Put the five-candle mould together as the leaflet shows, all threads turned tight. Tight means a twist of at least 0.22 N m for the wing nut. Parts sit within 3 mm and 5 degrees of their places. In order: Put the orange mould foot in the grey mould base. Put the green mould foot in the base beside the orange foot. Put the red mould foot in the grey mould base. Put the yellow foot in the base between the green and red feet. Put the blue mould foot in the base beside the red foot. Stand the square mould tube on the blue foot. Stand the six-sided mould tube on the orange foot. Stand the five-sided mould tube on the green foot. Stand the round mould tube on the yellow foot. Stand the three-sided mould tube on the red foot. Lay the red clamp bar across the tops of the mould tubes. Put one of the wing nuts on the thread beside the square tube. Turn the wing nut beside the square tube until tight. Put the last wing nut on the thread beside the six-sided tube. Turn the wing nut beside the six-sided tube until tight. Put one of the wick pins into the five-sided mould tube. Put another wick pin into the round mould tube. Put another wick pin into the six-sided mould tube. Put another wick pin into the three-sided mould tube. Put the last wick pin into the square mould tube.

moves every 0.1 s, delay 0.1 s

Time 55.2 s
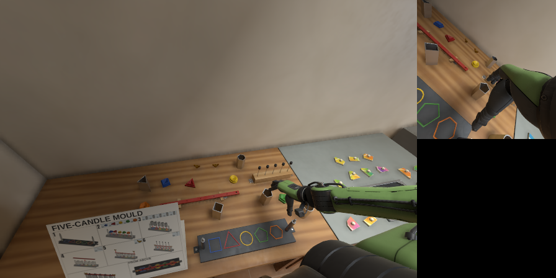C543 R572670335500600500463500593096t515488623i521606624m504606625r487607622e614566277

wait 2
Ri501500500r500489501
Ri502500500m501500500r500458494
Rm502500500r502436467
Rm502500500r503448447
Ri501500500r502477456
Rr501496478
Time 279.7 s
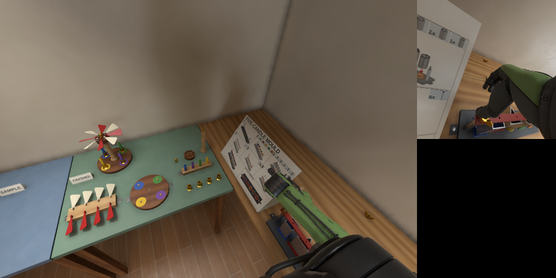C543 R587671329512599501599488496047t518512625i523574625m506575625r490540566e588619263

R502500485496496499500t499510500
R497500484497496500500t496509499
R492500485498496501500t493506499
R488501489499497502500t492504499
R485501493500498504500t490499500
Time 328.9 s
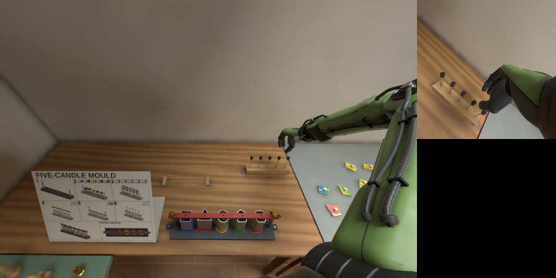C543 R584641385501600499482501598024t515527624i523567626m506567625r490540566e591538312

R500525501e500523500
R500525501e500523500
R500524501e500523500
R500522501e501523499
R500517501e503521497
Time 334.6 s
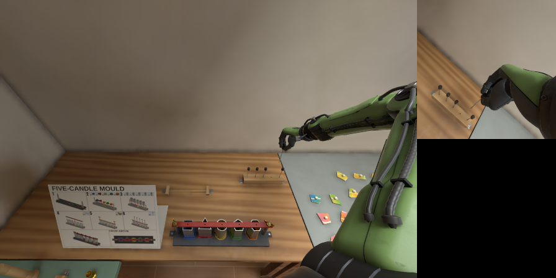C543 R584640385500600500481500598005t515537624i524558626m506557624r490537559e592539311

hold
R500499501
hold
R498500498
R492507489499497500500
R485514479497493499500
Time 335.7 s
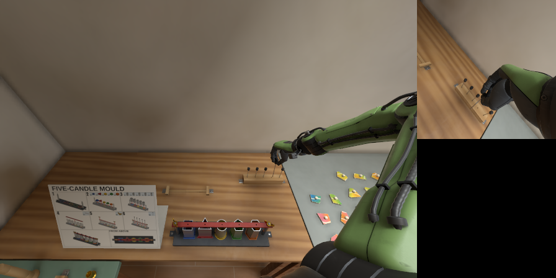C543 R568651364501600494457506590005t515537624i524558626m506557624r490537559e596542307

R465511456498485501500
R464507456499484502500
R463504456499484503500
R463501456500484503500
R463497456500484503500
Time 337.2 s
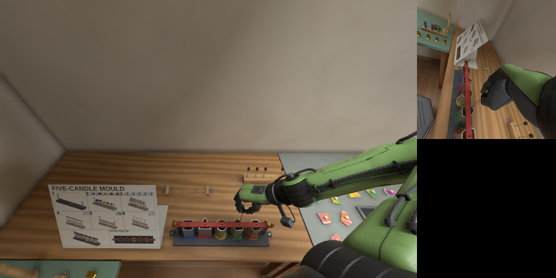C543 R529648316493600496414496551005t515537624i524558626m506557624r490537559e605550297

R500501500
R499504500e499503501
R499508500e499507501
R500508500e499507501
hold
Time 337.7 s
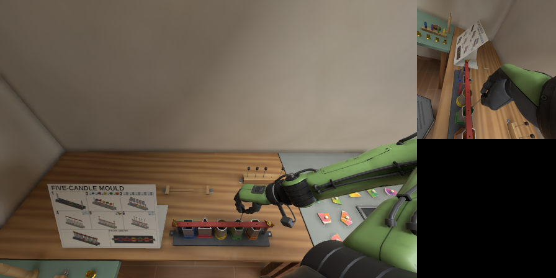C543 R529648316492600495414496551005t515537624i524558626m506557624r490537559e605550297

hold
hold
R500500499
R500500498500501499500
hold
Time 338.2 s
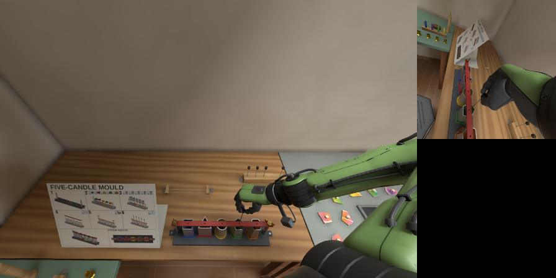C543 R529648315493600496414497552005t515537624i524558626m506557624r490537559e605550297

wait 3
R500500500
hold
hold
R500502500
R500507500e500508499
R499511500e500512500
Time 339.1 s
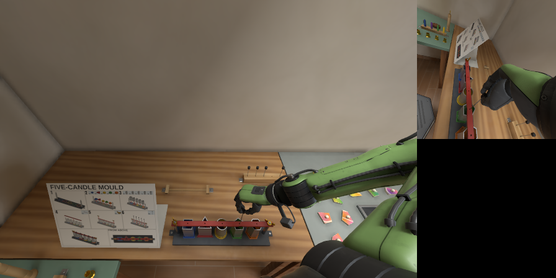C543 R529648315493600496414497552005t515537624i524558626m506557624r490537559e605550297

R499511500e500511500
hold
hold
hold
hold
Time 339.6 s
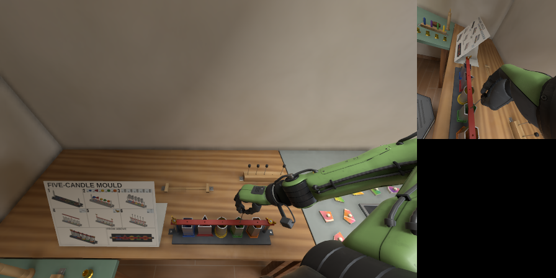C543 R529648315493600496414497552005t515537624i524558626m506557624r490537559e605550297

hold
R500501500
R500506500e500506500
R500513500e500513500
R500521500e501521499
R499527500e502525497
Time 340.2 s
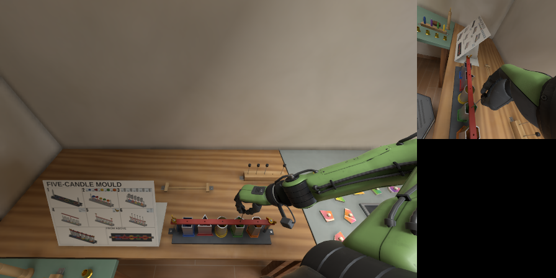C543 R529648315493600496414497552005t515537624i524558626m506557624r490537559e605550297

R499529500e502527496
R498528500500500500500e501525498
R497527501e501524499
R497525501e500523500
R497525501e500523501
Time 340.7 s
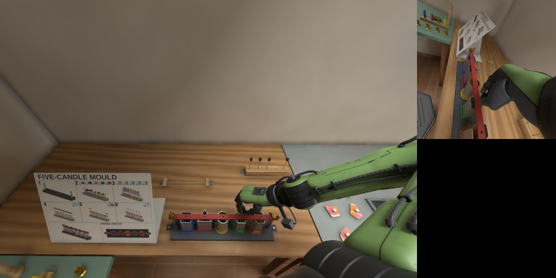C543 R529649315493600495414496551005t515537624i524558626m506557624r490537559e606551296

R497521501e498520503
R498515501e498514503
hold
hold
R500500499
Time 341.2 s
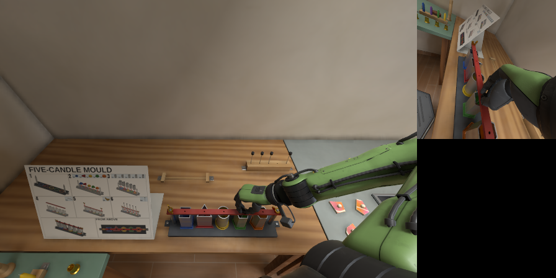C543 R529648316493600495414496551005t515537623i524558626m506557624r490537559e605550297

hold
hold
Rt502505498i499496498m500499499
Rt500501500i500499500m500499500
Rt500499500i500501500m500501500
Rt500498500i500503500m500503500
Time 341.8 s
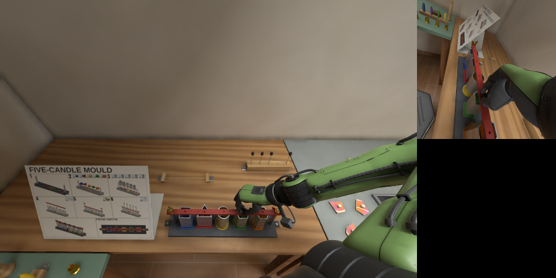C543 R529648315493600495414496551007t515536624i524559626m506557624r490537559e605550297

Rt500497500i500504500m500504500
Rt500497500m500504500
Rt500497500i500503500m500502500r500500501
Rr500500502
hold
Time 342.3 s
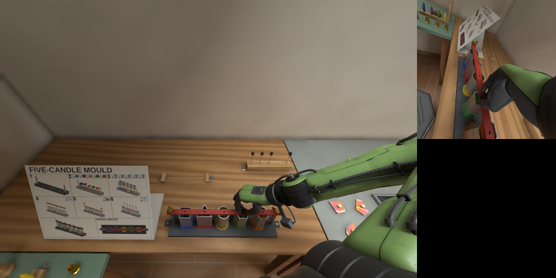C543 R529648315493600495414496551016t514532624i524564626m506562624r490537560e605550297

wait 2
R500499500
R500493500e500493500
R500486500t500499500m500501501r500501502e500486500
R500483500t500499501r500502504e500483500
R500487500t501498501m500502501r500502504e500488499
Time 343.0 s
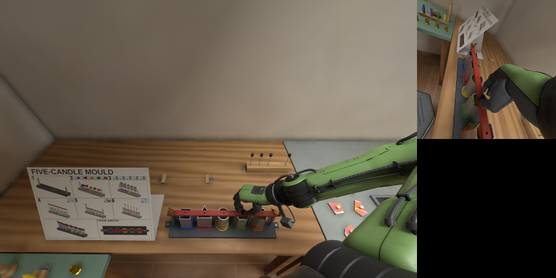C543 R529648315493600495414496551017t514531624i524564626m507562624r490538562e605550297

Ri499500500r500502503
Rm500501501r500501502
hold
hold
hold
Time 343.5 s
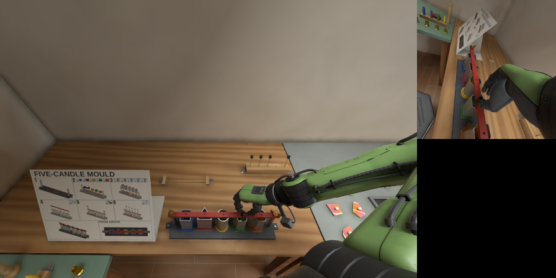C543 R529648316493600496414496552019t515530625i523564626m507564625r490540566e605550297

R502498509500504498500t500497500i500503500m500503500
R506497521500508495500
R514500534500512494500
R521504542500515495500
R528505546500516497500
R530504546500515500500
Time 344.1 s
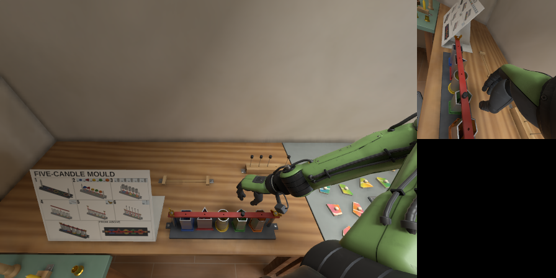C543 R536649330500600496425503567025t515527625i523567626m507567625r490540566e600543303

R531502546499513502500
R532499546498512503500
R532495545497512502500
R532492544498513502500
R532489543500514500500
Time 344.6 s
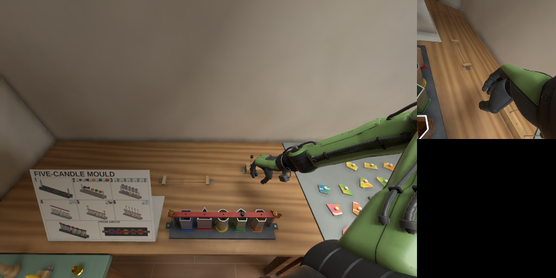C543 R552648354495600493443503582025t515527625i523567626m507567625r490540566e598541305

R532487543501514499500
R530485543502515498500
R527484543503516497500
R523486539504516496500
R518490534503514496500
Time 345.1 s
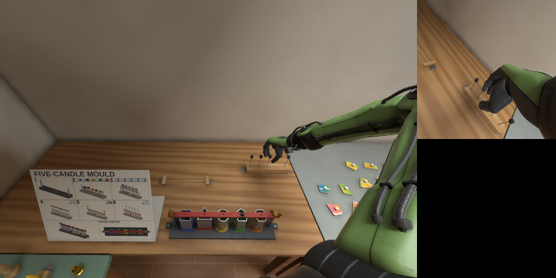C543 R567641376495600497466502594025t515527625i523567626m507567625r490540566e591537311

R513496523502511496500
R507500514502508497500
R503502505501504498500
hold
hold
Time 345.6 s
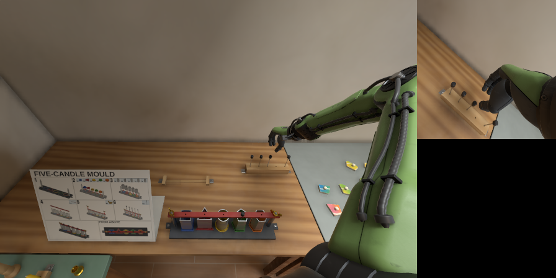C543 R572640385500600500481500598025t515527625i523567626m507567625r490540566e586536315

hold
hold
R500501500
R500505500e500505500
R500513500e500513500
R499521500e499520501
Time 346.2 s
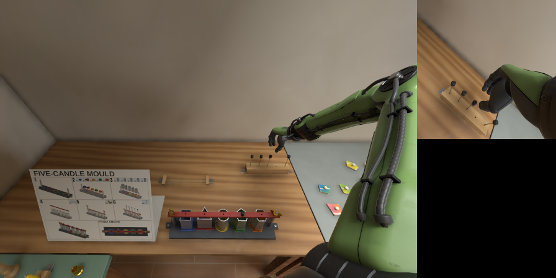C543 R572640385500600500481500598025t515527625i523567626m507567625r490540566e586535315

R500527500e497524502
R500528501e496524503
R500526501e498524502
R499520501e502522498
R500512500e503515497
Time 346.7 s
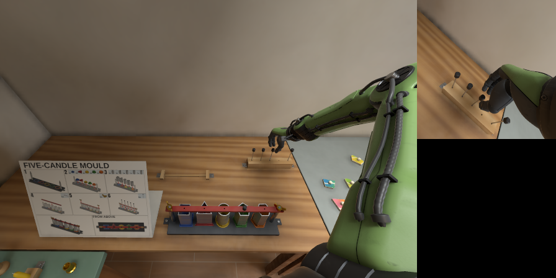C543 R572640385501600500481501598025t515527625i523567626m507567625r490540566e586536315

R500503500
hold
R499499499
hold
Rt500502500i500499500m500499500
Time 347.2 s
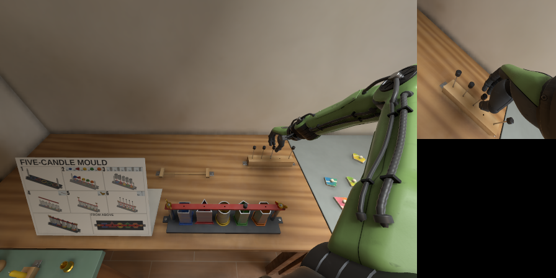C543 R572640385500600500481500598025t515527625i523567626m507567625r490540566e586536315

Rt500506500i500495500m500494500
hold
Rt500505500i500494500m500494500
Rt500505500i500494500m500494500
Rt500505500i500494500
Rt500503499i500498499m500498499
